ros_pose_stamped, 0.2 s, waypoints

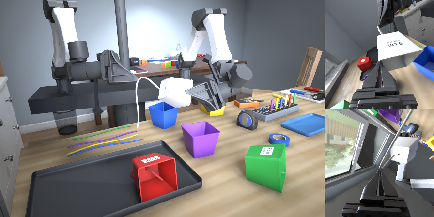R 479 -37 222, 40 91 11, -84 41 -35, 2. L 494 135 171, 20 -97 -17, -90 -11 -43, 1. Camera 1145 -143 364, -90 26 -34, 29 96 -3
right_pose: {position: {x: 0.4794, y: -0.0371, z: 0.2216}, orientation: {x: -0.458, y: 0.484, z: 0.291, w: 0.687}}
right_gripper: {position: 0.0019}
left_pose: {position: {x: 0.4940, y: 0.1355, z: 0.1711}, orientation: {x: 0.469, y: -0.604, z: 0.578, w: 0.285}}
left_gripper: {position: 0.0010}

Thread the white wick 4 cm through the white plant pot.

right_pose: {position: {x: 0.4794, y: -0.0371, z: 0.2215}, orientation: {x: -0.458, y: 0.485, z: 0.291, w: 0.686}}
right_gripper: {position: 0.0000}
left_pose: {position: {x: 0.4941, y: 0.1356, z: 0.1711}, orientation: {x: 0.469, y: -0.604, z: 0.578, w: 0.284}}
left_gripper: {position: 0.0000}
